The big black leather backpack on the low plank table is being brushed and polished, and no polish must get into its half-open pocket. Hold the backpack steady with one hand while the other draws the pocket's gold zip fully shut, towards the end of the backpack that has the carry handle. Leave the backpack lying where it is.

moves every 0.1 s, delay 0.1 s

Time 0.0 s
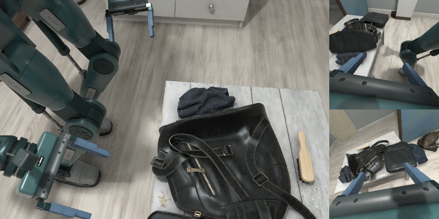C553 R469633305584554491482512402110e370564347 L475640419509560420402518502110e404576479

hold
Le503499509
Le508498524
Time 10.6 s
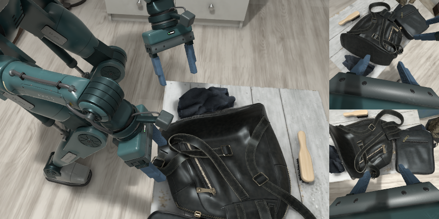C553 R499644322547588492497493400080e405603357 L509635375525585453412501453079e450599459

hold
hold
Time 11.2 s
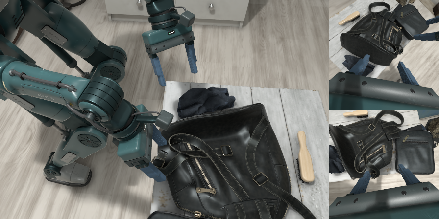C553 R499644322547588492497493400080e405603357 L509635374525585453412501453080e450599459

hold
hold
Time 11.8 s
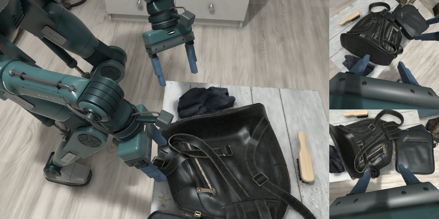C553 R499644322547588492497493400080e405603357 L509635374525585453412501453080e450599459

hold
hold
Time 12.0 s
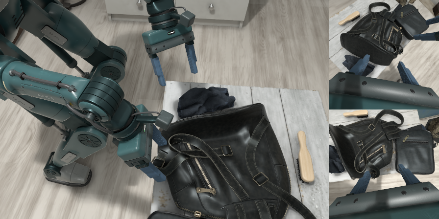C553 R499644322547588492497493400080e405603357 L509635374525585453412501453080e450599459

done
